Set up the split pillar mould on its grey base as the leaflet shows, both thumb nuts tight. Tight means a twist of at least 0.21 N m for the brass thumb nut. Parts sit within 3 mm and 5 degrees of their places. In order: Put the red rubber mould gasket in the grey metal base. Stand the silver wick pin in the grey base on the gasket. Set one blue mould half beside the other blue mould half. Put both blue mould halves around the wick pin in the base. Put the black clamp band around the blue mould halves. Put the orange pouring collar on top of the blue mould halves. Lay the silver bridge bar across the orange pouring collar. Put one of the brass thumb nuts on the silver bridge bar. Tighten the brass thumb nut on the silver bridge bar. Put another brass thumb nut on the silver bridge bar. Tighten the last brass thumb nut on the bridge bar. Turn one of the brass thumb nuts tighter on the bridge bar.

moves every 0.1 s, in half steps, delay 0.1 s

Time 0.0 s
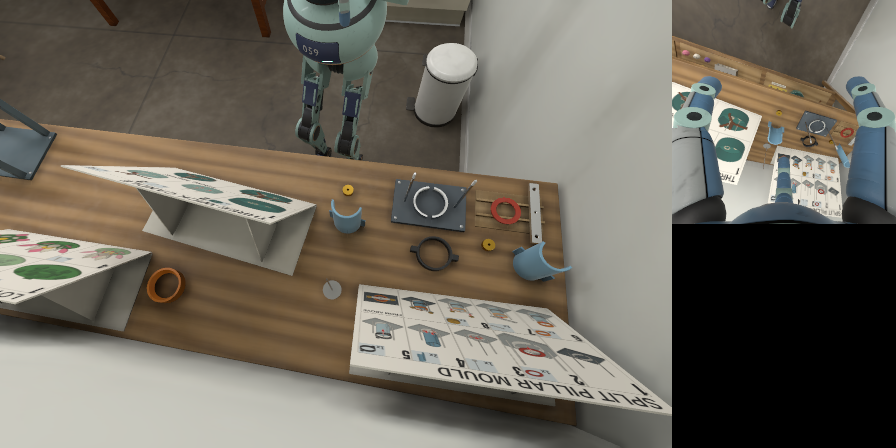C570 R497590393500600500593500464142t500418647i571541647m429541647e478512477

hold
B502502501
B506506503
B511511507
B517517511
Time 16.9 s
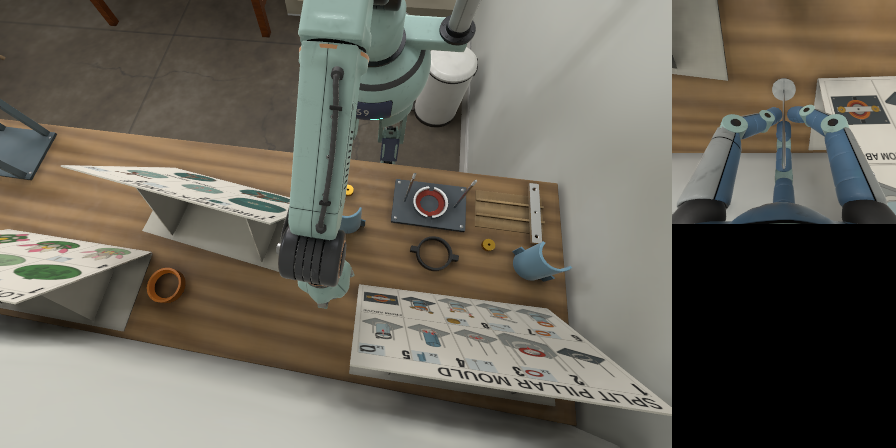C570 R490658274500600500577500437007t500489647i511506647m491505647e503552349

Rt500505500i496498500m505497499
Rt500504500i496497500m504498499
R500498500t500502499i497498499m504498498
R501496502t500504497i494496496m507496496
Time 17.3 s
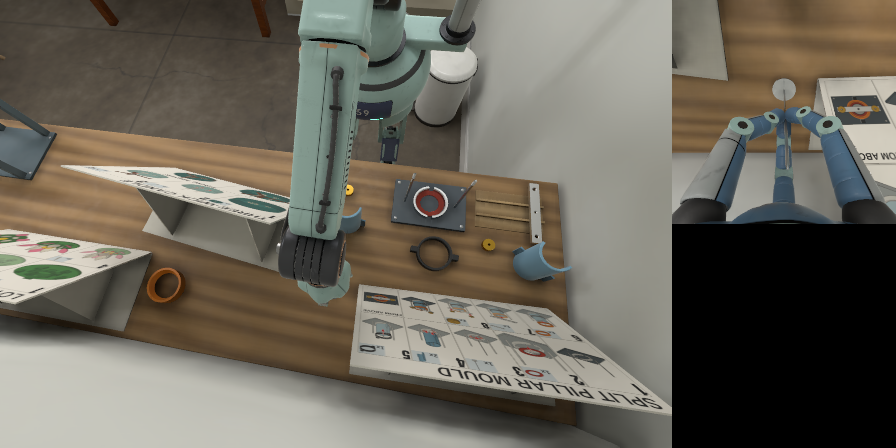C570 R490658274500600500577500437000t500493648i509505648m494503648e503552349

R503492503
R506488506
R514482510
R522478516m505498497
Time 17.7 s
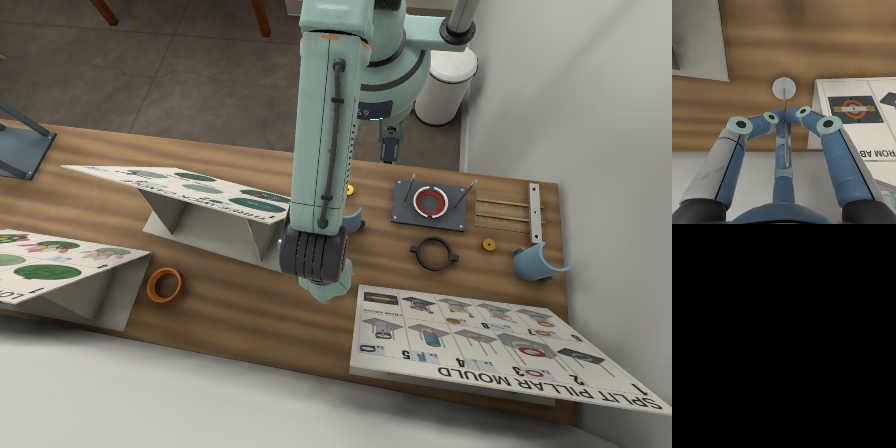C570 R491656275500600499577500436000t500493647i509505647m495502646e503550350

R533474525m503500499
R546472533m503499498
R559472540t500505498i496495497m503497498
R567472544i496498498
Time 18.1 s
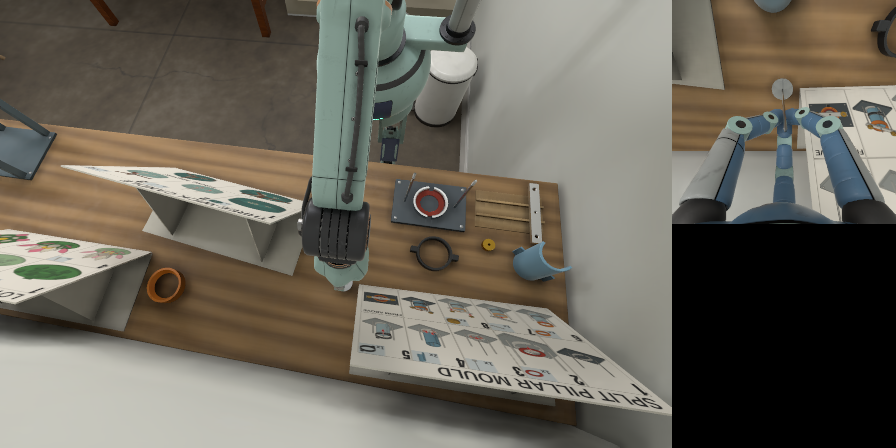C570 R499650281500600499577499436000t500493647i507504646m496503646e507544355

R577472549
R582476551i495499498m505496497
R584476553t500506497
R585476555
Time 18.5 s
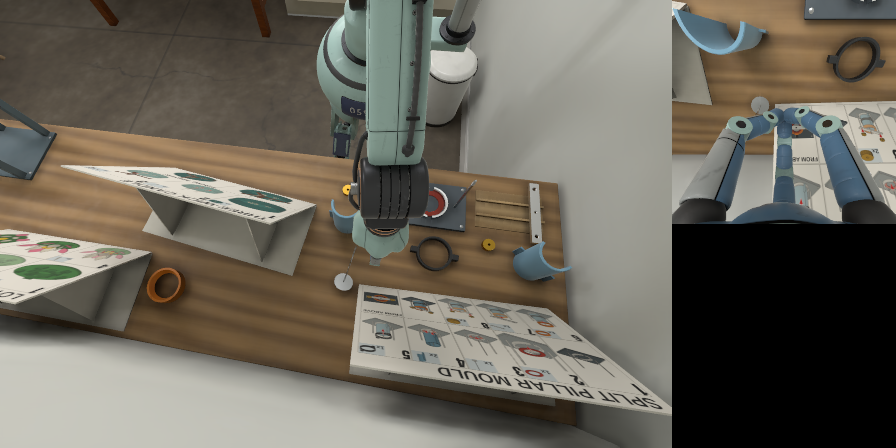C570 R516644292500600499577500436000t500492647i508503646m496503647e514534364

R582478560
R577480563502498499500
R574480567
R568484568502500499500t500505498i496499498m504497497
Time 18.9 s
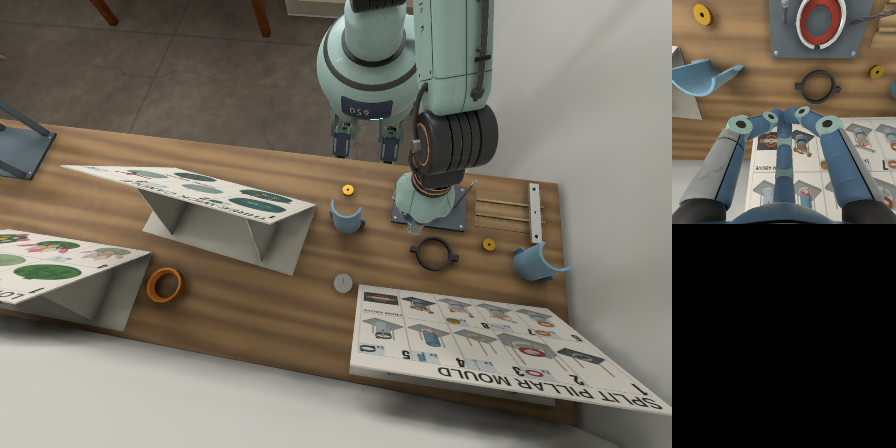C570 R533640306500600499578500437000t500492647i508503646m496503647e520527374

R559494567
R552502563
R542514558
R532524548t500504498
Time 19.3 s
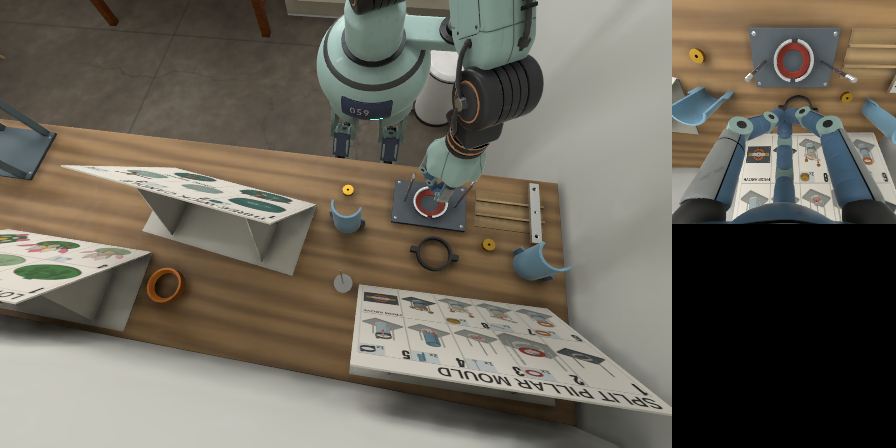C570 R546639320499600499578500437000t500492647i508504646m495504647e523522384

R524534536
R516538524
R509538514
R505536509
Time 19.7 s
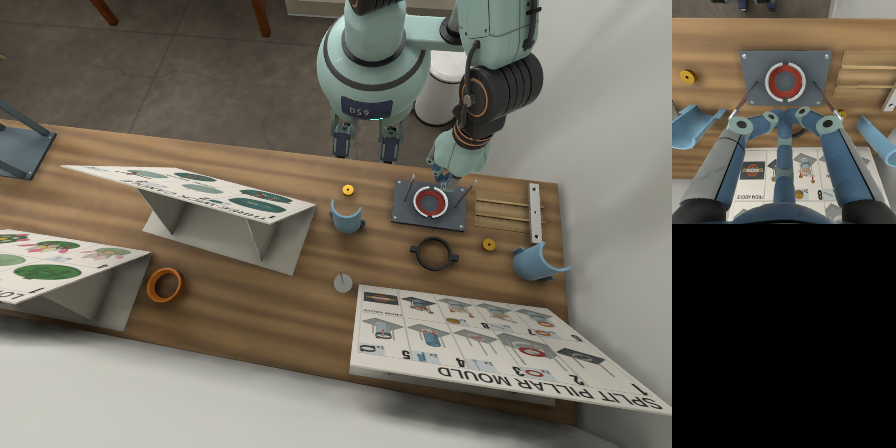C570 R551646328500600500578500437000t500492647i508504646m495504647e525522384

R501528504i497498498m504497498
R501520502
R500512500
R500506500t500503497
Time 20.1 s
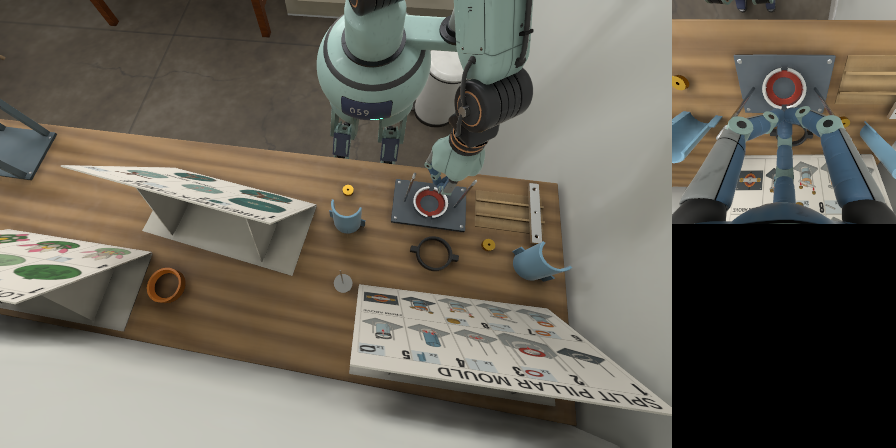C570 R551652328500600500578500437000t500492647i508504646m495504647e527523381

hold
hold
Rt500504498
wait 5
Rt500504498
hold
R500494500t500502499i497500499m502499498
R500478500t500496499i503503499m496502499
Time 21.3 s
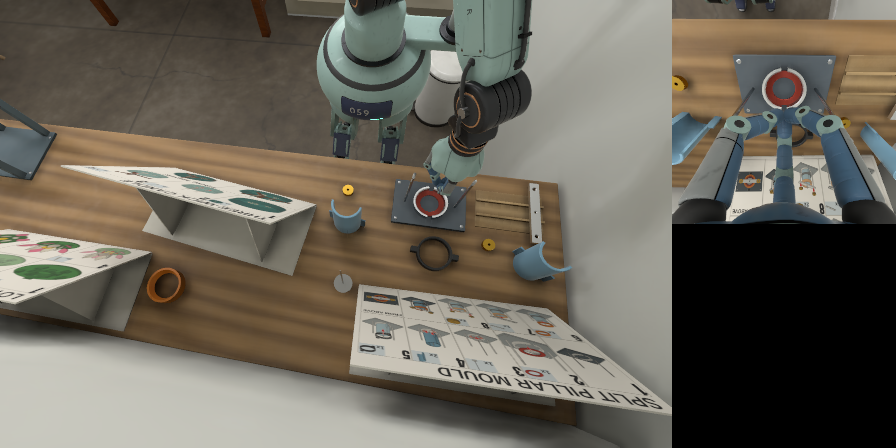C570 R551652328500600500578500437000t500492647i508503646m495504647e527524380

R500454500t500488500i509506500m488507500
R500430500t500486500i511507501m486508501
R489420493
R471424474
